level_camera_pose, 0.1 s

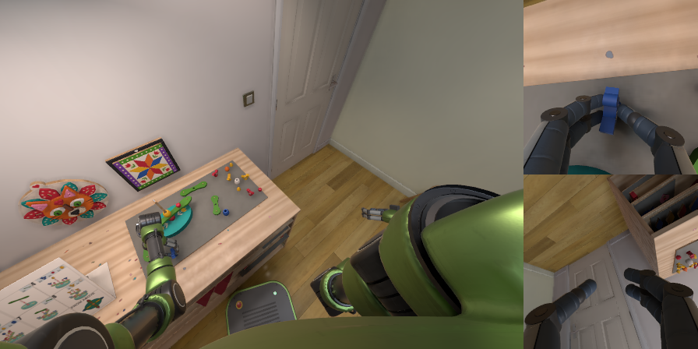R 502 754 354, -32 76 56, -94 -20 -26, 35, tips 0 -27 146, 12 25 147, -12 26 147. L -440 922 211, 38 91 -15, -83 26 -49, 12, tips 0 16 146, 12 -14 147, -12 -13 147. Base. Camera 963, 0 80 60, 100 0 0
R626689338468576556406480474035t500500500i500500500m500500500 L390731303538591485417526451012t500500500i500500500m500500500 B500500500

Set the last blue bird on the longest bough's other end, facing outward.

R625689338468576556406480474035i500501500 L390724304537592486417526451000t500494497i500505499m500506498
